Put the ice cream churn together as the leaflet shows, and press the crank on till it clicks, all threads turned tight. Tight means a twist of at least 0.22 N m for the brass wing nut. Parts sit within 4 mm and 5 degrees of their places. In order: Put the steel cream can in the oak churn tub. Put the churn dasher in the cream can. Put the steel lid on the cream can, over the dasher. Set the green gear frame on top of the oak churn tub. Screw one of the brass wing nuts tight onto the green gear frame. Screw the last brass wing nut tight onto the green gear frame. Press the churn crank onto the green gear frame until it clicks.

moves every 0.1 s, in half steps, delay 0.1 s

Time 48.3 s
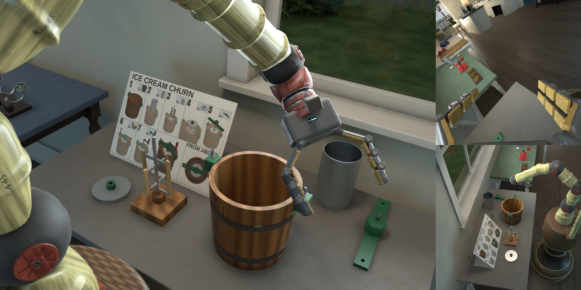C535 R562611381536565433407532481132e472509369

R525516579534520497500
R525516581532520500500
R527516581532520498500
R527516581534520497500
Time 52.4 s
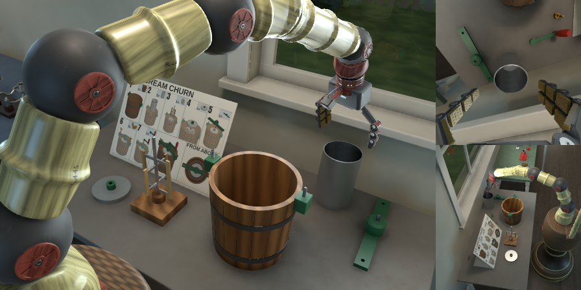C535 R591638472520596518435500576132e502537393

R506566517
R508558511
R507542507502498498500
R504528503
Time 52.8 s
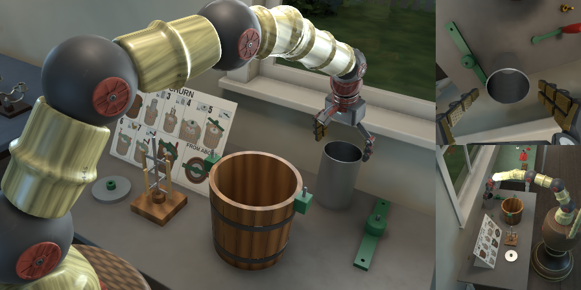C535 R593652475520597517435500576132e505545397

R502524502
R500512502
hold
hold
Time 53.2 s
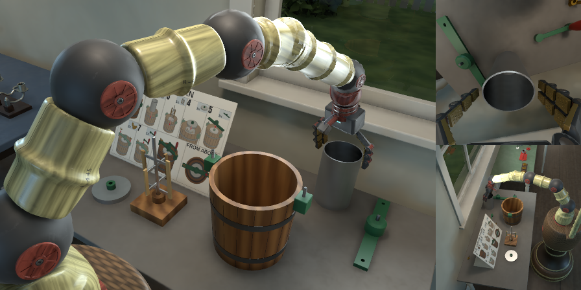C535 R594658476520596518434500575132e507549399

R496496499500500500460
R498496498500500500460
R498496498500500500460
hold
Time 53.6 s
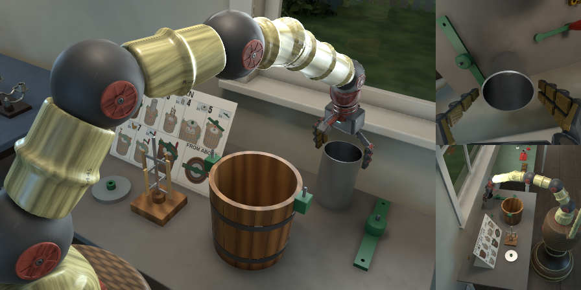C535 R594658476520596518434500575132e507549399

R496496499500500500460
R496496499500500500460
R498496500500500500460
R498496500500500500460
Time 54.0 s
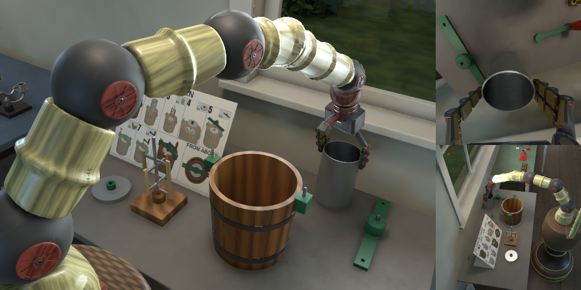C535 R594658476520596518434500575109e507549399

R498496498500500498490
R498496498500500498490
R498496498500500500490
hold
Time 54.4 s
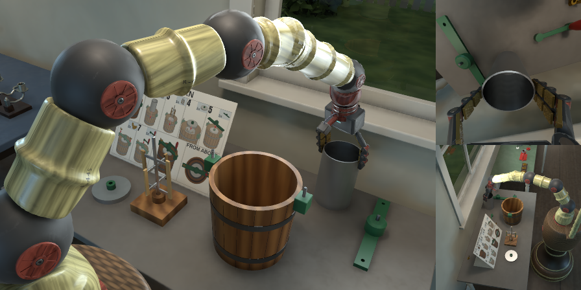C535 R594658476520596518434500575109e507549399

hold
hold
Re501520504
hold
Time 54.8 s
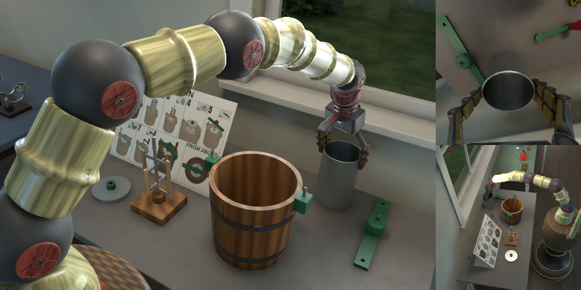C535 R594658476520596518434500575109e507549399

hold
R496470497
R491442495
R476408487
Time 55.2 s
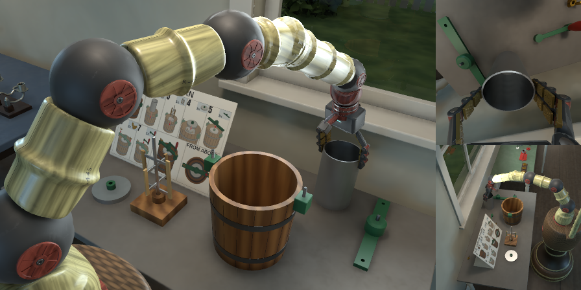C535 R594655476520596517434500575109e507549398

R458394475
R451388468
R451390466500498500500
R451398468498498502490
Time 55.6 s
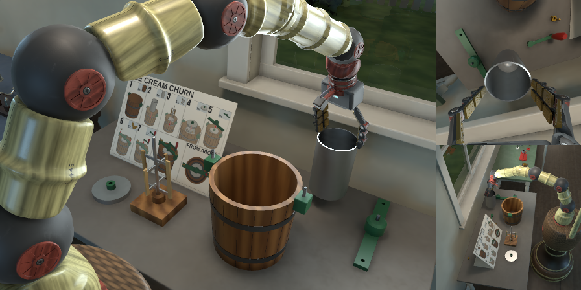C535 R585631470521596519434500575099e496530390

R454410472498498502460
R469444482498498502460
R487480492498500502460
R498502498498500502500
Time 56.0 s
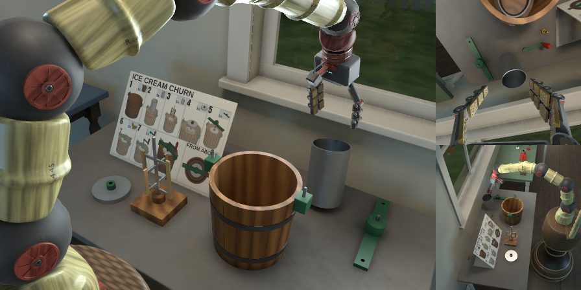C535 R579619466520596519433500574098e490522385

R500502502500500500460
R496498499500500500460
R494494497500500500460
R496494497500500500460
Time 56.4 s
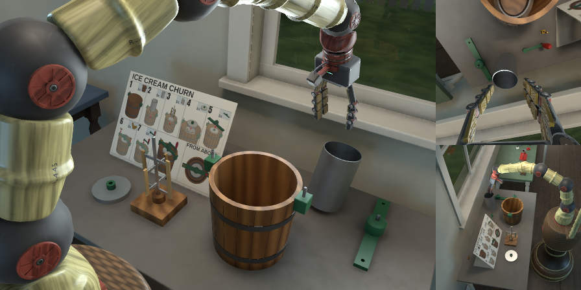C535 R579620466520596518433500574063e490522385

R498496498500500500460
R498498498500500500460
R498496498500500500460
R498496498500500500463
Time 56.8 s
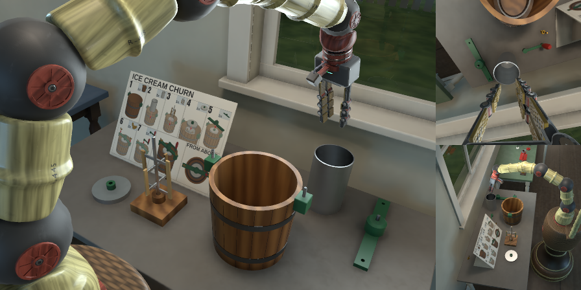C535 R579620466520596518433500574032e490522385

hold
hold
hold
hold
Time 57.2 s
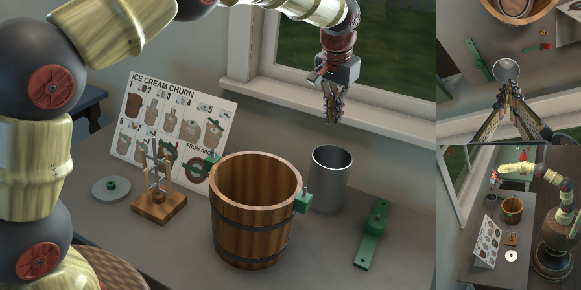C535 R579619466520596518433500574000e490522385

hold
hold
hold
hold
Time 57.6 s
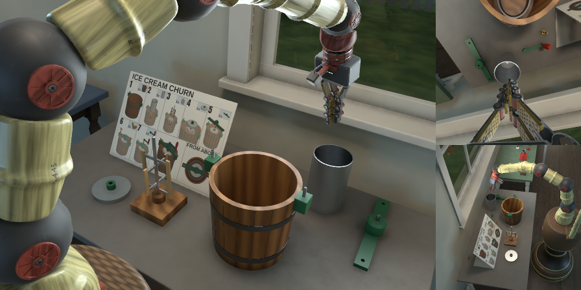C535 R579619466520596518433500574000e490522385

hold
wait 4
R498512498502500498540
R500532498502500498540
R500548498501502496540
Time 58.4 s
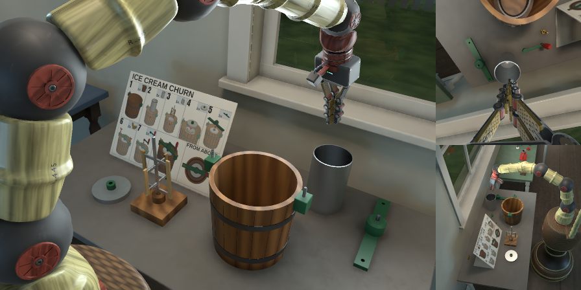C535 R579620466520596519433500574000e490522385

R502552500503502496540
R502550500504500497540
R504542499502500498540
R504532503502500498540
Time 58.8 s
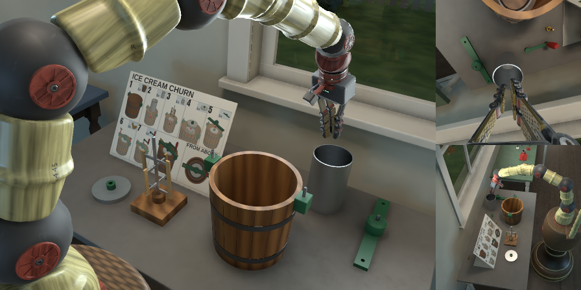C535 R580633466522595520433500575018e492527387

R504526503500500498540
R500516502500500500540
R498504500500500500540
R498494498502500500540
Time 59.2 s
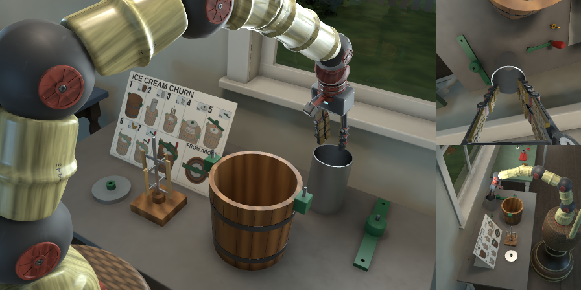C535 R581638467523595520433500575054e494529388

R497494496500500500540
R498496498500500500540
R498496500500500500540
R498496500500500500540
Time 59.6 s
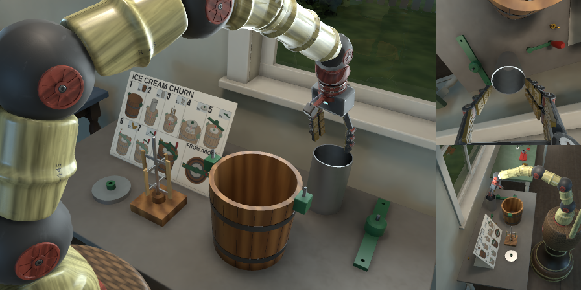C535 R581638467523595520433500575090e494529388

R498496498500500498538
hold
hold
hold
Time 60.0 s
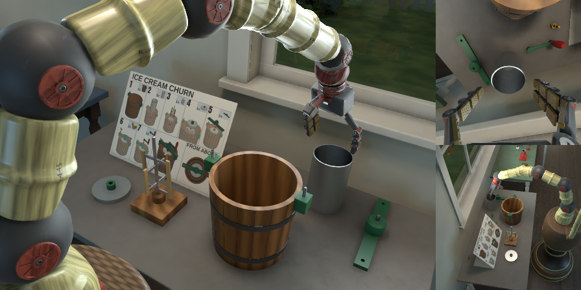C535 R581638467523595520433500575125e494529388

hold
hold
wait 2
R503516504
R507538507
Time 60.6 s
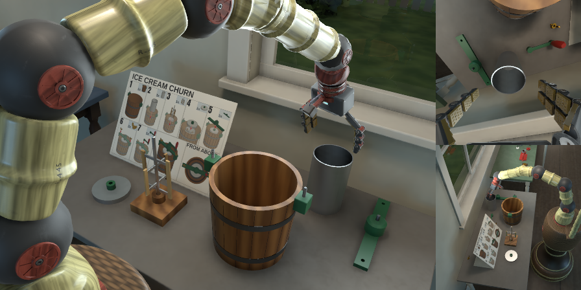C535 R581638467523595520433501575132e494529388

R512560513
R516562514
R512554511
R509538507502502500500
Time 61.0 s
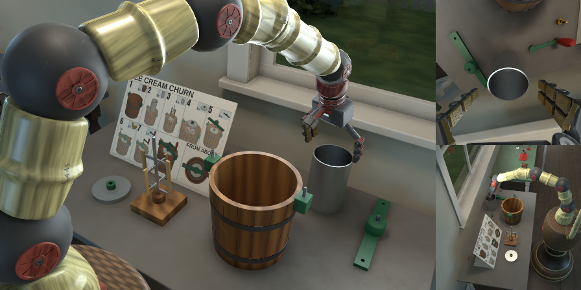C535 R584649469523595520433501575132e498536392

R505526505
R503522504
R501512504
hold
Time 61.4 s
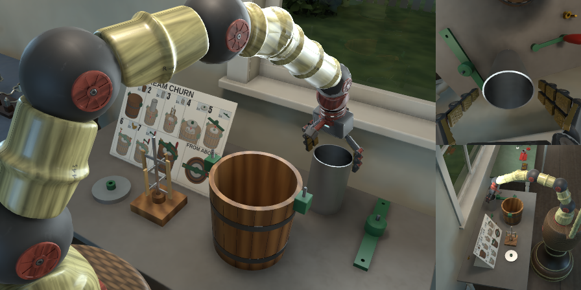C535 R586657471523595520434500575132e501541394

hold
R498496498500500500460
R498496498500500500460
R498496498500500500460
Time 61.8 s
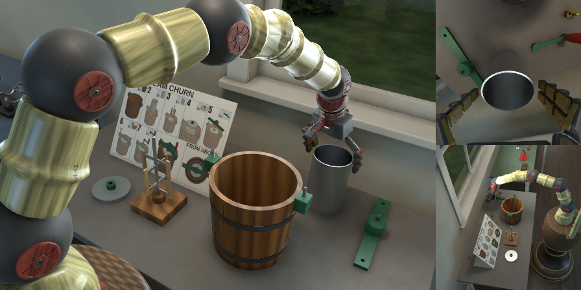C535 R586658471523595520434500575132e501541394

hold
R498496498500500500460
R498496498500500500460
R498496498500500500460
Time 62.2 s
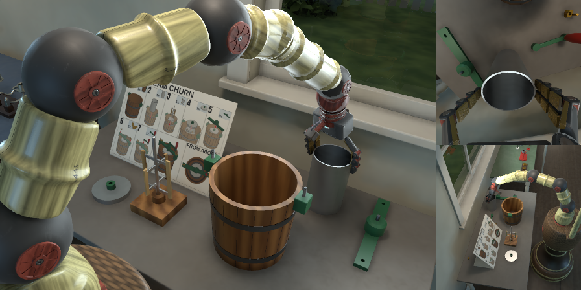C535 R586658471523595520434500575116e501541394

R496498499500500500460
R496498499500500500490
R498498498500500500490
R498498498500500500490
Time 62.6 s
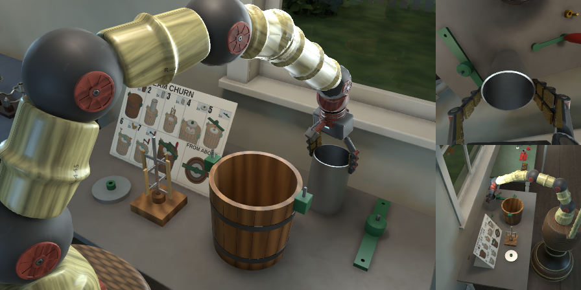C535 R586658471523595520434500575108e501541394

hold
hold
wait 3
R496472499
R494444497
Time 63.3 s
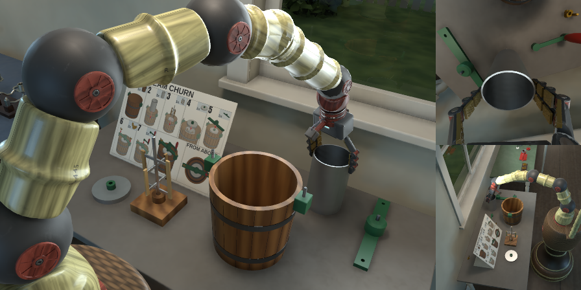C535 R586658471523595520434500575107e501542395

R485408492502498498500
R473390481
R465384479
R465386479
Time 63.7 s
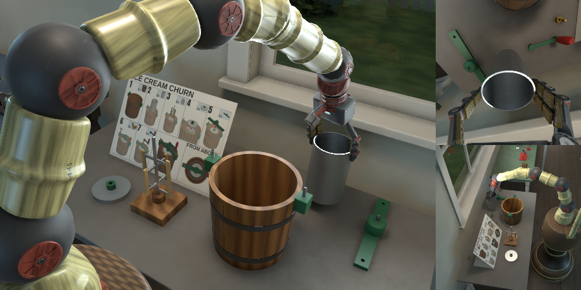C535 R583643469523595521433500575107e496532390

R467390480
R467392480498498500500e468458474
R467390480e467460476
R463390477500498500500e464460475
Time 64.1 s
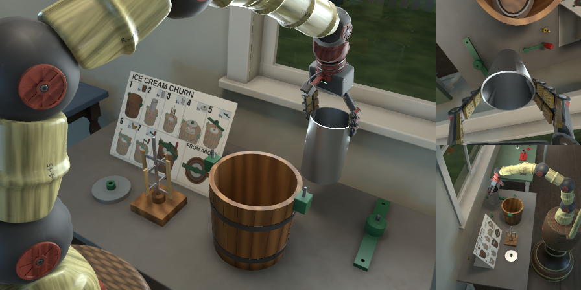C535 R577621465523595520433500574107e487519383

R456394472
R445406463500498500500
R429424455
R418440448500498502500
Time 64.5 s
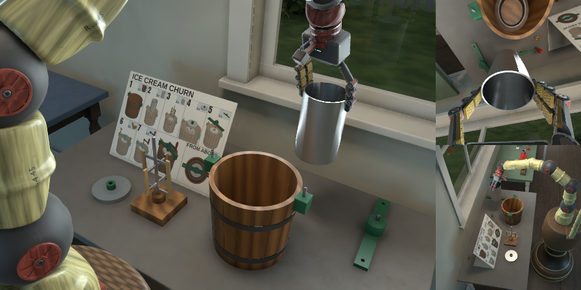C535 R566599458523595521432500573107e473507371

R412458443500496502500
R409466442
R407474440498496500500
R407472440
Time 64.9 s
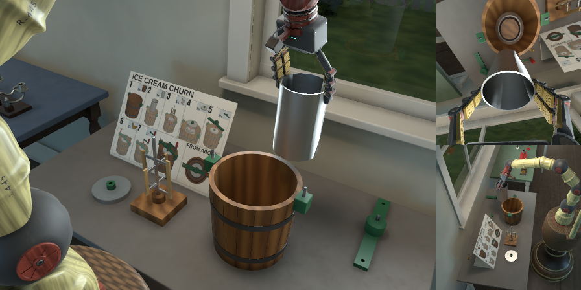C535 R548591446522595522431500572107e457499357

R409476442498496502500
R418478446
R440492460
R462508475
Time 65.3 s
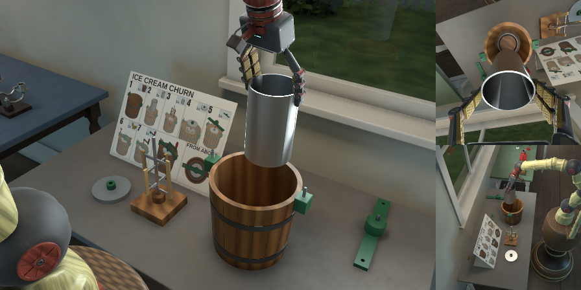C535 R532588436522595522429500570107e446497347

R482526488
R495530495
R499518496
R499502496500498500500
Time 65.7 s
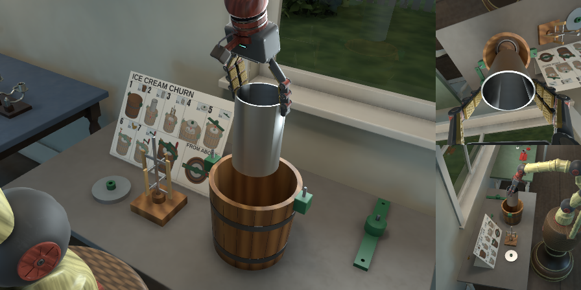C535 R527593433521595521429500570107e444497344

hold
hold
hold
hold
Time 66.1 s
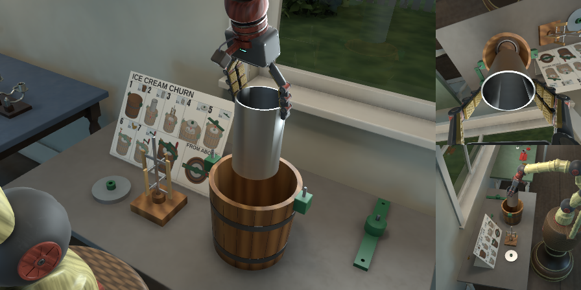C535 R527594433521595522428500570107e444497344

R502496498
hold
hold
hold
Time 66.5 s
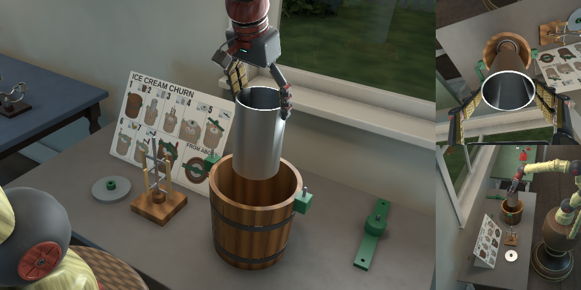C535 R527594433521595522428500570107e444497345

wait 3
R503514496
R505538493
R503566496
R500580498
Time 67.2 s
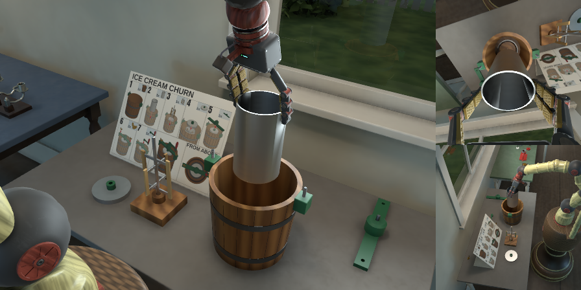C535 R528598432521595522428500570107e445498345

R498592498
R497594496
R497596496
R499596496
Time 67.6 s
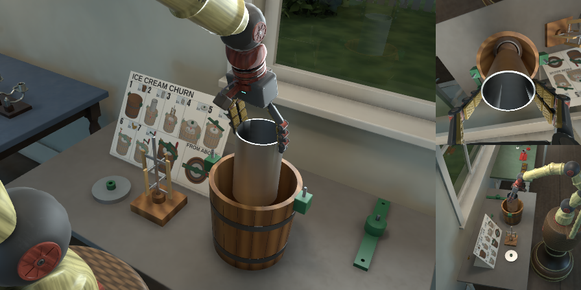C535 R528617433521595522428500570107e450501350

R499596496
R497592496
R498574498
R498556498
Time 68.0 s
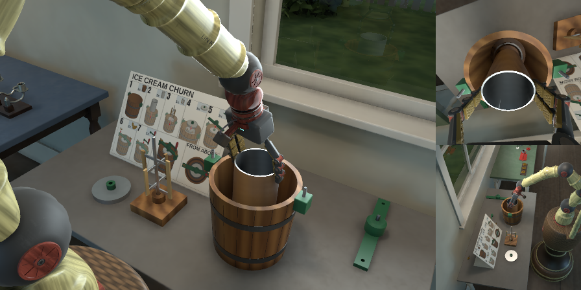C535 R528638432521595522428500570107e457507358

R497538496
R497530496
R500526498
R500524498
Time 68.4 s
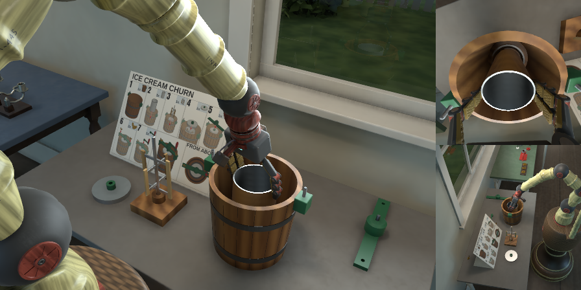C535 R528649432521595522428500570107e461510362

R500512498
hold
hold
R498498498500500500518
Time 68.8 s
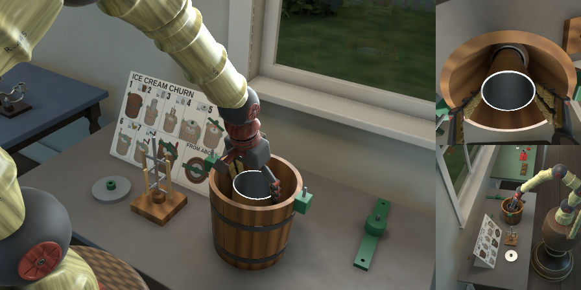C535 R528652432521595522428500570107e462512363

hold
hold
hold
hold
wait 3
